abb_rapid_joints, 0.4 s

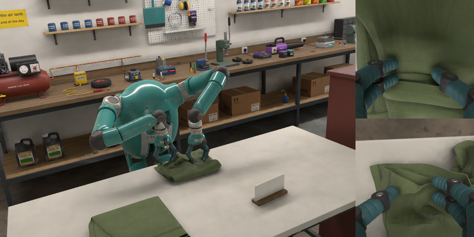R joints 91 49 -53 117 84 -100 -6, 425 -73 43, 0 7 -100, 0 100 7, 44, tips 0 -31 146, 12 30 147, -12 30 147. L joints 137 47 -117 101 -66 58 -21, 491 71 32, 0 0 -100, 0 -100 0, 44, tips 0 31 146, 12 -29 146, -12 -30 146. Torso joints 396. Base. Camera 1818 -615 781, -86 39 -33, 43 90 -8
T_ROB_R: MoveAbsJ [90.5,49.4,-53.3,117.4,83.7,-99.7,-5.6], vmax, fine, tool0;
T_ROB_R: g_MoveTo 43.7;
T_ROB_R: Set_thumb [0.0,-31.0,145.8];
T_ROB_R: Set_index [11.5,29.9,146.7];
T_ROB_R: Set_middle [-11.5,29.6,146.7];
T_ROB_L: MoveAbsJ [137.4,47.0,-116.7,101.1,-66.3,57.7,-21.4], vmax, fine, tool0;
T_ROB_L: g_MoveTo 43.6;
T_ROB_L: Set_thumb [0.0,31.2,146.0];
T_ROB_L: Set_index [11.5,-29.3,146.5];
T_ROB_L: Set_middle [-11.5,-29.6,146.4];
Set_torso [395.6];
Set_base [0.0,0.0,0.0];

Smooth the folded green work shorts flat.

T_ROB_R: MoveAbsJ [93.6,51.9,-53.8,117.6,87.0,-99.4,-15.7], vmax, fine, tool0;
T_ROB_R: g_MoveTo 52.0;
T_ROB_R: Set_thumb [0.0,-35.3,145.8];
T_ROB_R: Set_index [11.5,34.1,146.7];
T_ROB_R: Set_middle [-11.5,33.9,146.7];
T_ROB_L: MoveAbsJ [137.4,47.0,-116.7,101.2,-66.3,57.7,-21.4], vmax, fine, tool0;
T_ROB_L: g_MoveTo 43.5;
T_ROB_L: Set_middle [-11.5,-29.0,146.4];
